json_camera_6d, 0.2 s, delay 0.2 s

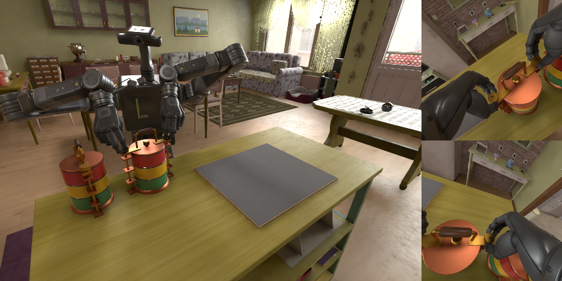R -285 20 698, 19 86 47, 27 42 -87, 18, tips 15 30 124, 24 64 125, 6 63 125, -9 40 60, -21 40 55. L -166 -23 793, -19 92 34, -46 -39 80, 18, tips 15 -31 123, 24 -64 125, 5 -64 125, -10 -40 60, -21 -39 54. Base. Camera 508, 1 -90 -43
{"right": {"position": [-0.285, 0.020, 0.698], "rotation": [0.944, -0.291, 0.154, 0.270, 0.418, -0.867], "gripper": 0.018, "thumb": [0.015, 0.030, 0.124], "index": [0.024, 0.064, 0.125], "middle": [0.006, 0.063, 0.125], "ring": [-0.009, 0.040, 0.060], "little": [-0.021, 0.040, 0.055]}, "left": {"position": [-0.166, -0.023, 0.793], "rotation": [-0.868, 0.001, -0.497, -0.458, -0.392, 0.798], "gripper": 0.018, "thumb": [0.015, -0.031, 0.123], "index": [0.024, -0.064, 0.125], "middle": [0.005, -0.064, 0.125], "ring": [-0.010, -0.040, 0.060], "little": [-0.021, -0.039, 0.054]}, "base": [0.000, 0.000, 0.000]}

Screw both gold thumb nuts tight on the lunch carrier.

{"right": {"position": [-0.284, 0.019, 0.698], "rotation": [0.950, -0.074, -0.303, -0.248, 0.414, -0.876], "gripper": 0.003, "thumb": [0.017, 0.053, 0.116], "index": [0.022, 0.052, 0.121], "middle": [0.006, 0.052, 0.120], "ring": [-0.009, 0.040, 0.058], "little": [-0.021, 0.041, 0.053]}, "left": {"position": [-0.165, -0.024, 0.793], "rotation": [-0.975, -0.189, -0.120, -0.027, -0.432, 0.901], "gripper": 0.004, "thumb": [0.017, -0.051, 0.116], "index": [0.022, -0.054, 0.122], "middle": [0.005, -0.054, 0.121], "ring": [-0.010, -0.041, 0.057], "little": [-0.021, -0.040, 0.052]}, "base": [0.000, 0.000, 0.000]}
